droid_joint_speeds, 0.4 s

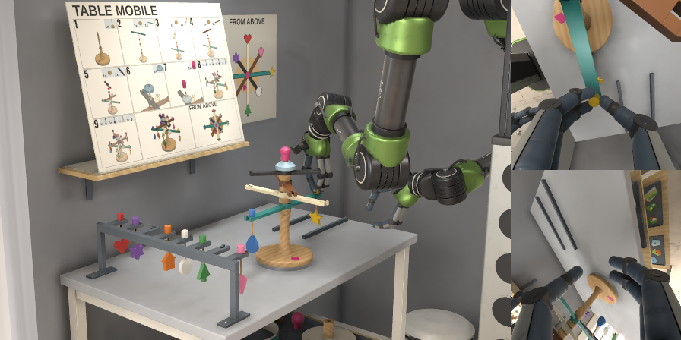R joints -66 -40 112 -88 -73 -61, 327 -140 870, 70 3 -72, -70 26 -67, 37, tips 0 -28 145, 12 27 147, -12 26 147. L joints -40 10 100 -13 -72 -160, 484 -87 936, 0 -1 -100, 94 -34 0, 6, tips 0 13 145, 12 -9 146, -12 -11 147. Torso joints 697. Base. Camera -534 1478 1405, 60 -77 -22, -79 -62 0

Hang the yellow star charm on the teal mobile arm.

[0.00, 0.00, 0.00, 0.00, 0.00, 0.00, 0.71, 0.000, 0.000, 0.000, 0.000, 0.000, 0.000, 0.000, 0.000, 0.000, 0.02, -0.01, 0.00, 0.01, 0.02, -0.01, 1.00, 0.000, 0.000, 0.000, 0.000, 0.000, 0.000, 0.000, 0.000, 0.000, 0.000, 0.000, 0.000, 0.000]
